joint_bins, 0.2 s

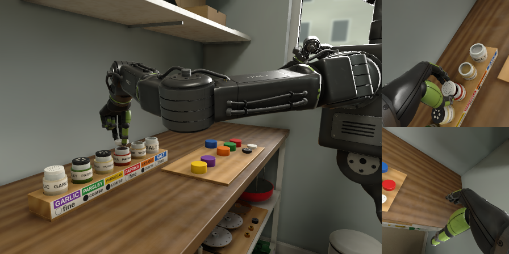R joints 87 78 -60 113 -101 85 -147, 453 -368 256, 0 -1 -100, 100 0 0, 96, tips 15 -12 123, 21 106 124, 4 106 125, -13 107 122, -28 104 102. L joints 73 64 -64 82 80 -61 2, 575 404 127, 0 0 -100, -97 23 0, 34, tips 15 -20 124, 24 -69 125, 7 -70 125, -10 -43 56, -22 -42 51. Torso joints 422. Base. Camera -132 811 333, 69 -69 -21, -70 -71 2

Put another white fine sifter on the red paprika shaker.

128 128 128 128 128 128 128 255 128 128 128 128 128 128 128 128 128 128 128 128 128 128 128 124 130 126 135 118 135 133 51 128 128 128 128 128 128 128 128 128 128 128 128 128 128 128 128 128 128 128
